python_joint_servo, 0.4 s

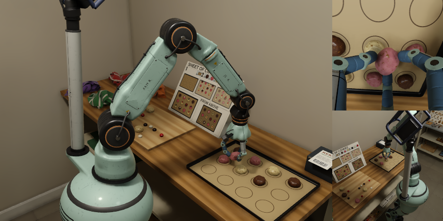R joints 24 25 110 6 39 -94, 410 -184 75, -1 2 -100, 41 91 1, 37, tips 0 -28 146, 24 13 146, -22 12 146. Torso joints 289. Base. Camera -448 -835 797, 55 71 -44, 78 -62 -2
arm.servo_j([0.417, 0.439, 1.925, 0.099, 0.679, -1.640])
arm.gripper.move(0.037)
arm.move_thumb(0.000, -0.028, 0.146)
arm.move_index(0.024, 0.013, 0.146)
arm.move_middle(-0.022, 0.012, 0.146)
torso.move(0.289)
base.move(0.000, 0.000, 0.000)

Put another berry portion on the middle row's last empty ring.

arm.servo_j([0.600, 0.552, 1.727, 0.104, 0.772, -1.818])
arm.gripper.move(0.022)
arm.move_thumb(0.000, -0.022, 0.144)
arm.move_index(0.015, 0.009, 0.142)
arm.move_middle(-0.013, 0.007, 0.142)
